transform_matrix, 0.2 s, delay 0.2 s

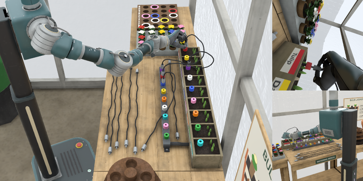R 814 -43 140, 80 -50 -34, 57 81 15, 2, tips 16 34 106, 19 57 107, 7 46 63, -10 43 56, -22 42 50. Base. Camera -40 -1353 1192, 28 69 -67, 92 -40 -3
matrix: -0.199 0.571 0.796 0.814 0.316 0.807 -0.500 -0.043 -0.928 0.152 -0.341 0.140; gripper: 0.002; thumb: 0.016 0.034 0.106; index: 0.019 0.057 0.107; middle: 0.007 0.046 0.063; ring: -0.010 0.043 0.056; little: -0.022 0.042 0.050
base: 0.000 0.000 0.000

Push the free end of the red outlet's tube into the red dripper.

matrix: -0.444 0.577 0.685 0.810 0.329 0.816 -0.475 -0.042 -0.833 0.014 -0.552 0.133; gripper: 0.000; thumb: 0.019 0.048 0.099; index: 0.022 0.042 0.098
